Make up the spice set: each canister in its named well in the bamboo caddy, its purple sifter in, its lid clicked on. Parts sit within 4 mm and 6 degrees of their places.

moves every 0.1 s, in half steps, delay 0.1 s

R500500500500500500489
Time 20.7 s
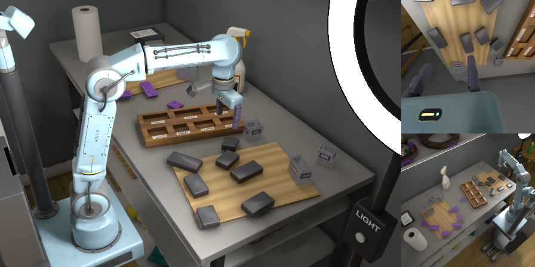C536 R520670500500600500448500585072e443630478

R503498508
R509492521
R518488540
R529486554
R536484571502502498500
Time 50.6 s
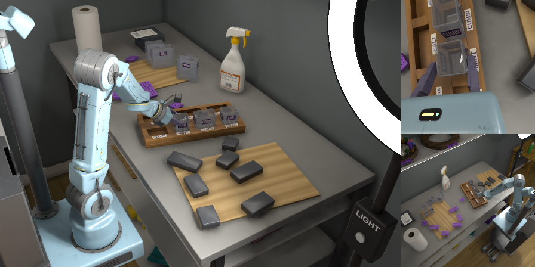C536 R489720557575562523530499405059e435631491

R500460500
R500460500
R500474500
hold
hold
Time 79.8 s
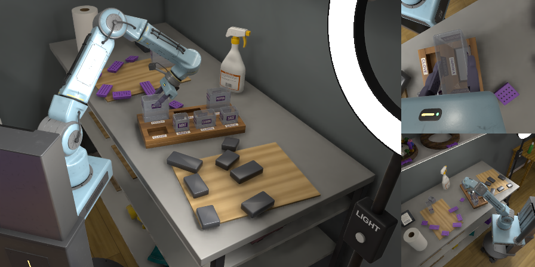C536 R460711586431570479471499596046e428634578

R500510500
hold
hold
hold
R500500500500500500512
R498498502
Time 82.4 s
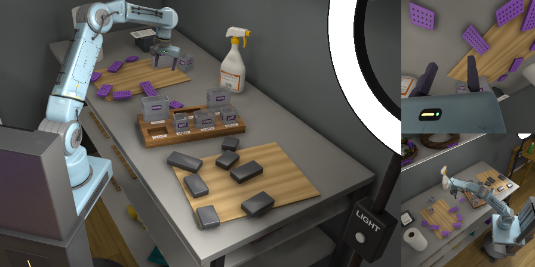C536 R460698634483598497402483501061e415629579

R505502560513442470500e478510516
R505502560511440470500
R503502560507440468500
R505502560503440467500
R505502560499442466500
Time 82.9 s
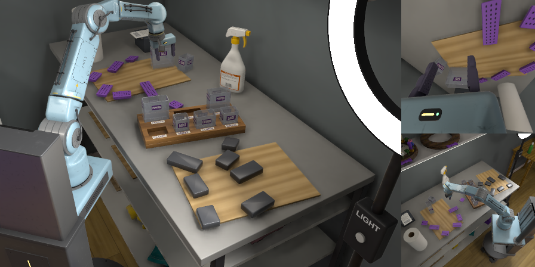C536 R462698650510599507416512447061e410631582

R503500560496444464500
R503500560494444464500
R503500560492444465500
R505502560488446463500
R503500560484448462500
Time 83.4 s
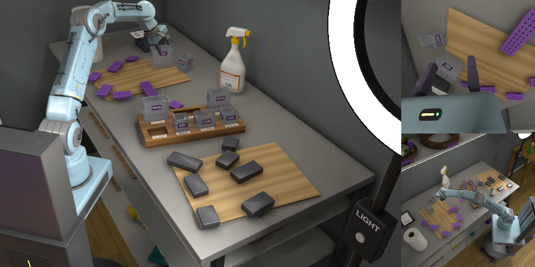C536 R463698667536592515462529412061e407637589

R503502560482450460500
R504502562480452461500
R503504570477454459500
R502508579478458461500
R501512573481468471500
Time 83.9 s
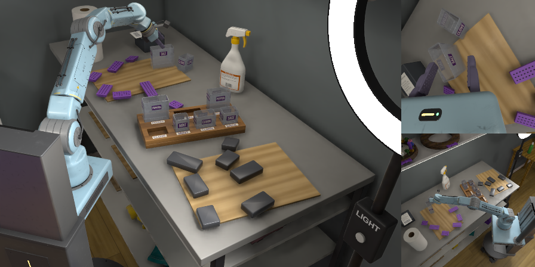C536 R463699684559578522517515402061e403650599

R501514561487480482500
R503516542494490489500
R500520526
R500512512
R501506506500500500500
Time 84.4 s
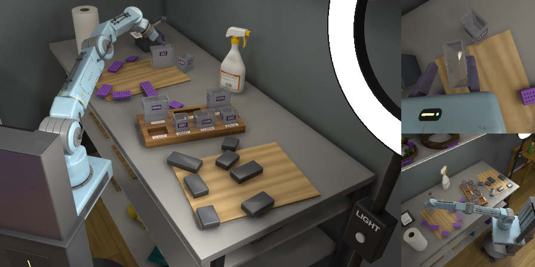C536 R463703699568569525535500406061e407672608

R500502502
hold
hold
R500510500
R498522500500498500500
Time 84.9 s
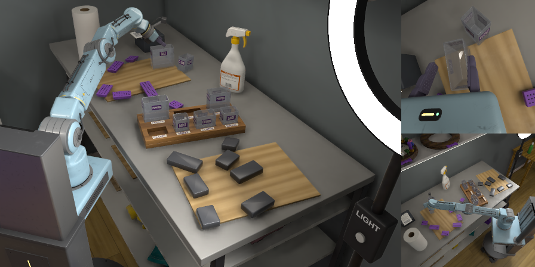C536 R463704700568569525535500406061e408674608

R498528500
R500530500
R500532500
R498532500
R497520505
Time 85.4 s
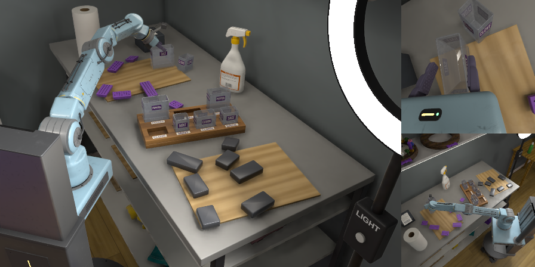C536 R463711700567569526536500407061e406674609

R497510507500500500482
R499504506
R499500504
hold
hold
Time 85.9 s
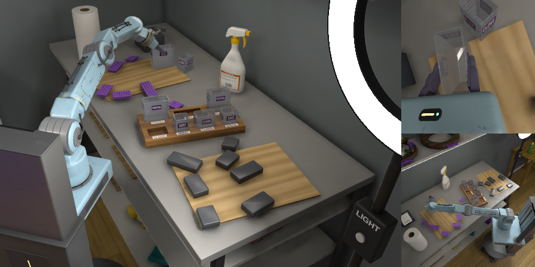C536 R463714701567569526535500407046e407677609

hold
R500500502500500500496
hold
hold
hold
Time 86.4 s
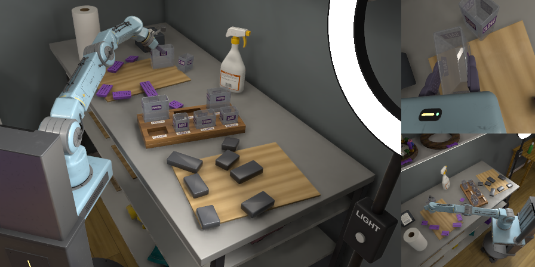C536 R463714701568569525535500407046e407678610

R499486496
R501468492
R503448483
R508438474
R512446462
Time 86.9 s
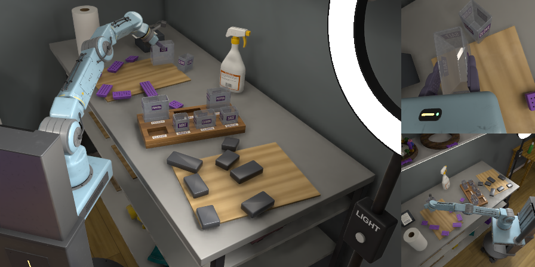C536 R463706699568569525535500406046e406672608

R516460449
R519468440502502500500e474414462
R521472426e470412454
R523478413502502500500
R527482405
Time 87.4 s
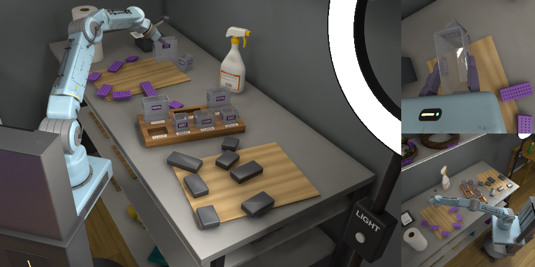C536 R468697682568569526535501406046e400649598

R529486402502502500500
R527492403502502502500
R529496400502502500500
R531498400502502500500
R529498400502502500500
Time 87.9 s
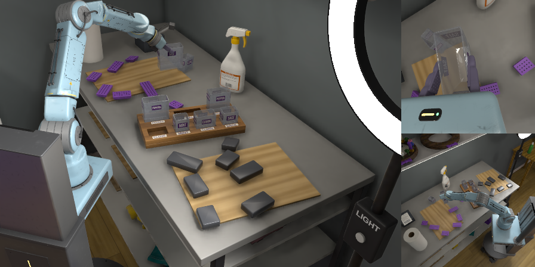C536 R477694655568568527534503406046e397630583

R529498400504502499500
R529500402
R529500402502502500500
R529500402502504500500
R529502400502504502500
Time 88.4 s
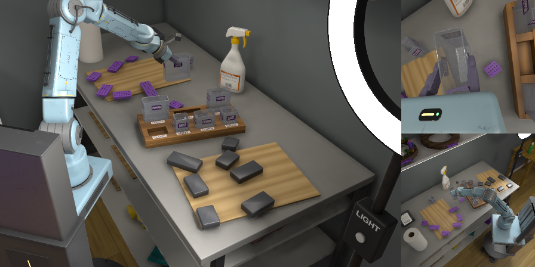C536 R485694628569567528532506405046e396619570

R529502402502502502500
R531504402502502500500
R527510405502502500500
R527516405502502500500
R529520404502502500500e515498492
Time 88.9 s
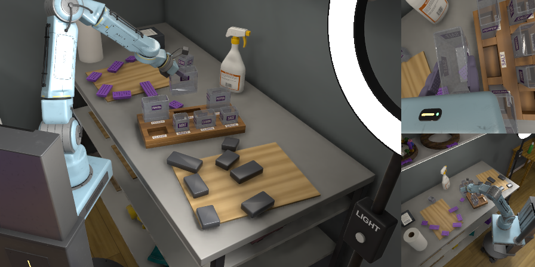C536 R492696601569567528530508405046e397614562

R524526419e520502501
R519532440e520508513
R511530466
R505526483
R501516492
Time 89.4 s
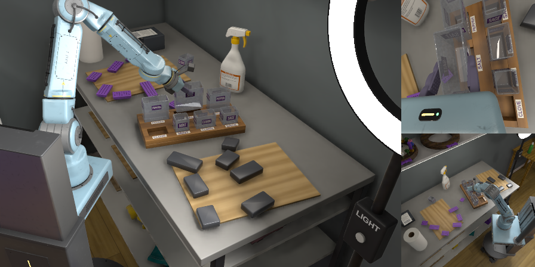C536 R498703585569566528530509405046e401615563

R500508498
hold
hold
R500500500
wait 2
R500504500
R500508500
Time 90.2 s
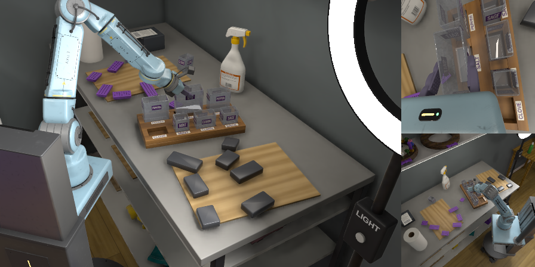C536 R498705584570566528530509405046e402617566

R500512500502498500500
R500510500
R500508498
R497506496
R497504494498500500500
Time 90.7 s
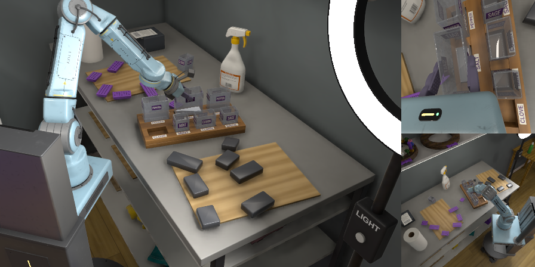C536 R498708584569566529530510405046e403618568

R498502500494500501500
R499502506490500500500
R501502508488500500500
R501502508490500502500
R501506506494500501500
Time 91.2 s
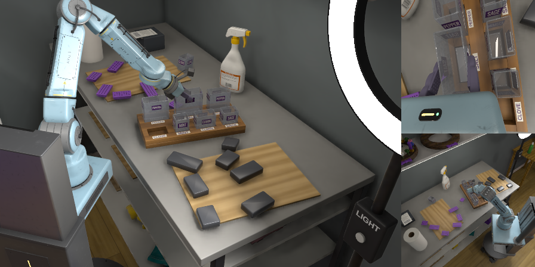C536 R497709585569568524530502405046e402619570

R501510506
R501510504
R500508500
R500508500
R500510500
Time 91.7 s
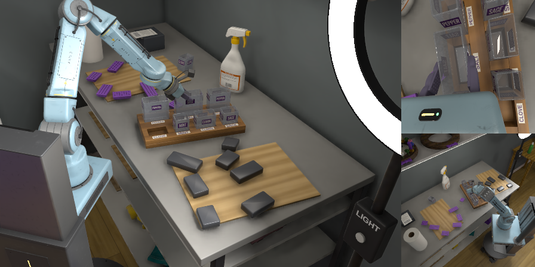C536 R498711585569569522530501405046e402621572

R500508500
hold
hold
R500502498498500500512
R500500498
R501498496
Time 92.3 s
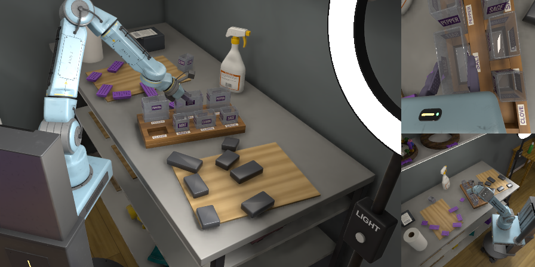C536 R498712585569569522530500405049e403622573

R503494493
R503482493
R500466500
R500452510
R498446525
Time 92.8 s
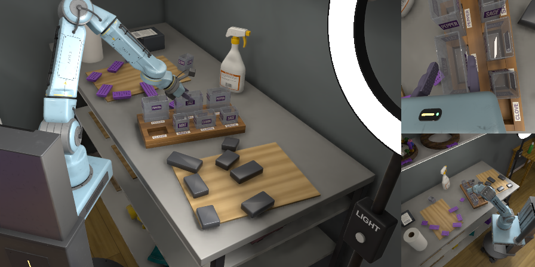C536 R498708584569569522530500405058e403619569

R499454555500498502500
R497472585500492502503
R498486602498488502500
R494492606497484505500
R494494602499482506500
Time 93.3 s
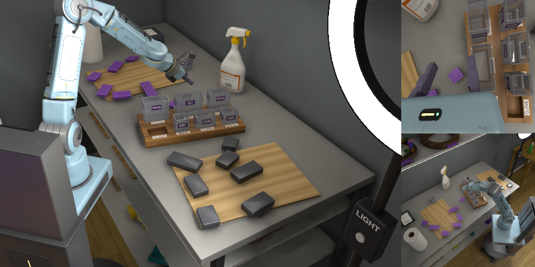C536 R497699602567570525535500406061e406613559

R496496602499480506500
R494498606499478506500
R494500606499478506500
R494502604499480506500
R494502606501480504500
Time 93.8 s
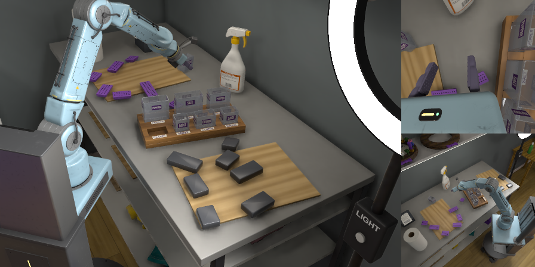C536 R496697630557574535552500415061e421617560

R494502604501478504500
R494504604501478504500e541548540
R496506604501478504500
R492508604500478502500
R496512600502480502500
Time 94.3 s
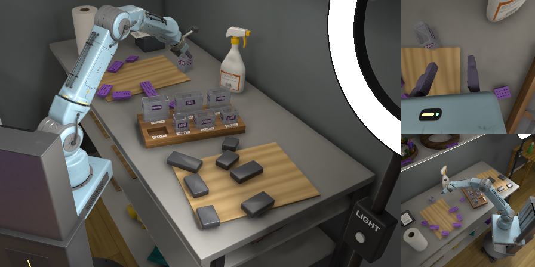C536 R494698659546577545568502427061e434630570

R494518600503480504500
R495526596500482502500
R496532590502486502500
R495538574502490500500
R500542553502494500500
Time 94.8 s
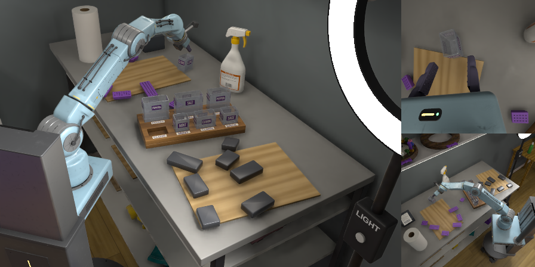C536 R492703686536577552579504439061e442652585

R499536531502496500500
R500530514
R501518504
R500510502
hold
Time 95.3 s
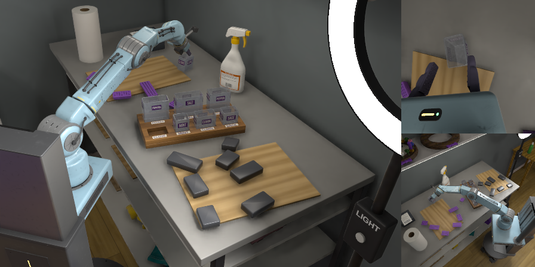C536 R492712694534577554581505442061e442665592

hold
R500512498498500500500
R498524498
R496534499
R496536499
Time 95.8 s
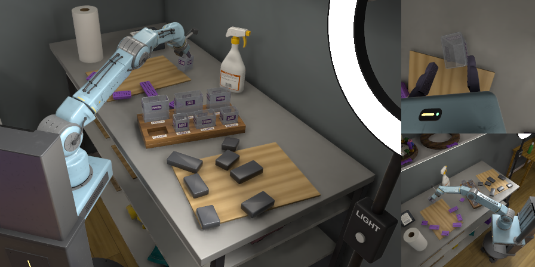C536 R492715694534577553581504442061e443665592

R494528501
R491512506500500500482
hold
R496500503
hold
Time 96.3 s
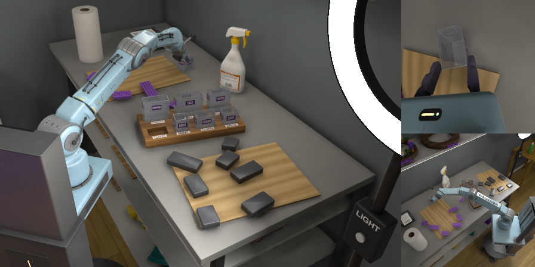C536 R490721694534577554581504442047e442666593

hold
R498484500500500500496
R498466500
R500444498501502504500
R499428494501506508500
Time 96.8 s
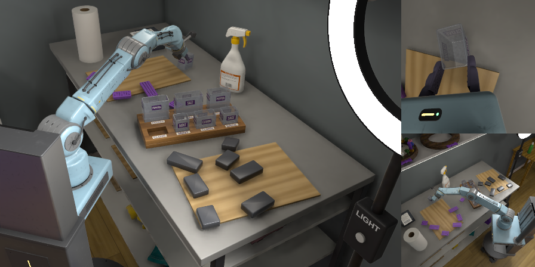C536 R490717694535577553581504442046e442665593

R498412486503516518500
R492402475504524528500
R490406461504534538500
R486416448503542544500
R487434443501544544500
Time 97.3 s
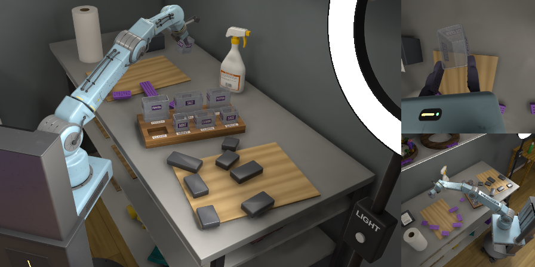C536 R488694689527582550566522428046e441658590

R491448441499548547500
R495464442497550547500
R495476442495552545500
R494488434493552544500
R490496427490552542500
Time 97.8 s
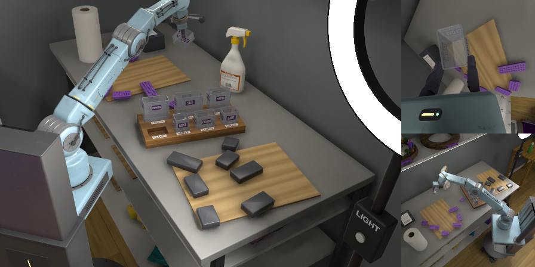C536 R486681673510591540514539409046e442648582

R490498423488552540500
R488500423486552539500
R488502421484554537500
R487500419481554535500
R488500421479554534500
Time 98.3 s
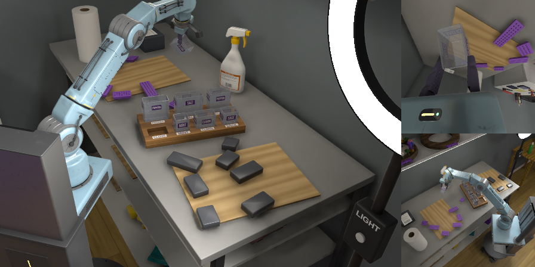C536 R483681652492595529455523413046e443636570

R488500423477554532500
R488498423475554532500
R488498423472554531500
R488500423470552527500
R488500423468552525500
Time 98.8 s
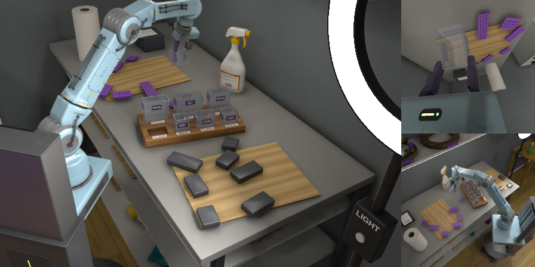C536 R480680631474595516416486448046e441627560

R490500421463552524500
R490498421463550522500
R488498423461550520500
R490498421458550519500
R490500423458548517500
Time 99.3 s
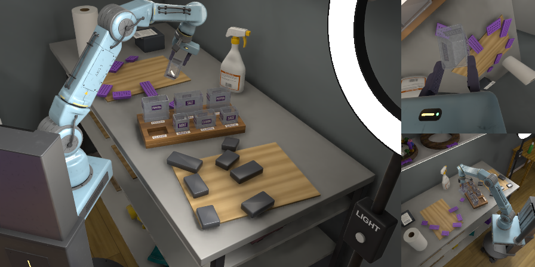C536 R476680609458591502409458503046e439622554

R490498423456548515500
R490500423454546513500
R490504423451544512500
R490512423449542510500
R490522425449542508500
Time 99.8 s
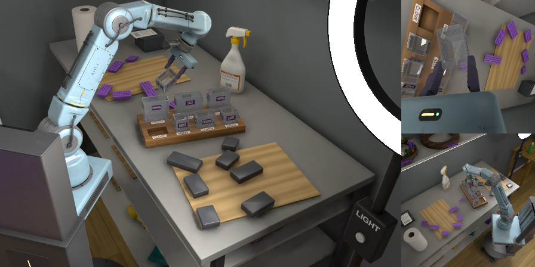C536 R473680588443582489431460560046e437619550

R493542428446540506500
R494560434446538506500
R494580446450532504500
R496592460460524502500e521536545
R496584476474514500500
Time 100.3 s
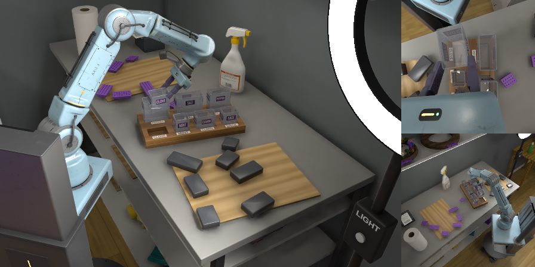C536 R471693569432569476462495592046e440622552

R498570488484508499500
R499548494492504499500
R500534498
R502518500
R500508500
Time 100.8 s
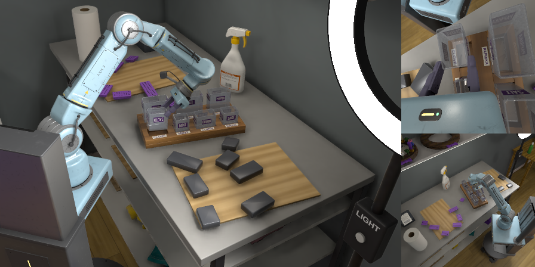C536 R470710566429565472470508595046e444629560

hold
hold
hold
R500502502
R500506502
R500510502500502500500
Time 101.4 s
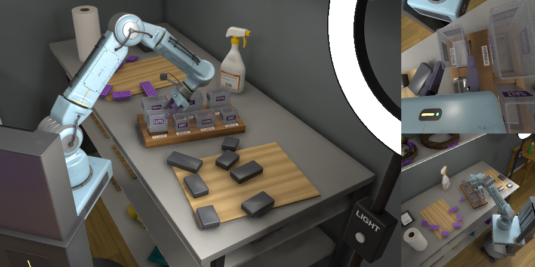C536 R470712566430565472470508595046e444630561

R500512500
R500510500
R501508504
R503504506
R502502502506500497500
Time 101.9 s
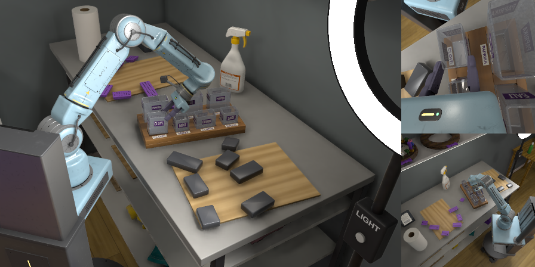C536 R471714566429565473471508595046e445631562

R499500496512500496500
R499500494514500496500
R499502494512500496500
R499506494508500497500
R499510496
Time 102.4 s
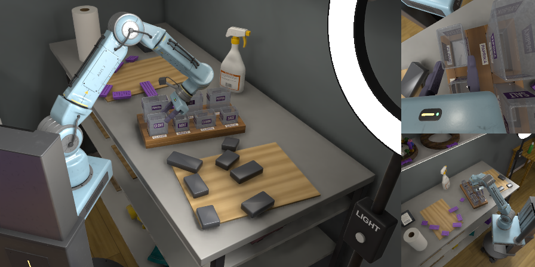C536 R470715565431570479471500596046e444629560

R500510498
R500508500
R500508500
R500510500
R500508500
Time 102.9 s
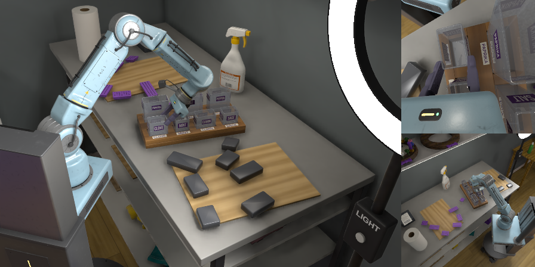C536 R470717565432570480471499596046e445630560

hold
hold
R500500500500500500513
R498498502
R499498504
R497494507
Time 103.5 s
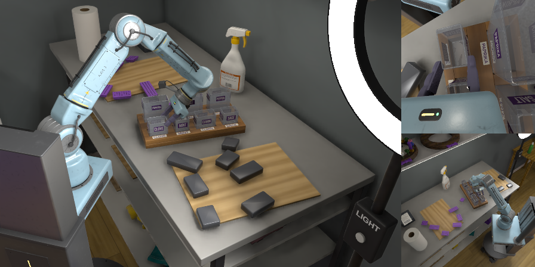C536 R470718565432570480471499596053e445630560

R499482506
R499466504
R495448507
R486438514497504496500
R465444538490512489500
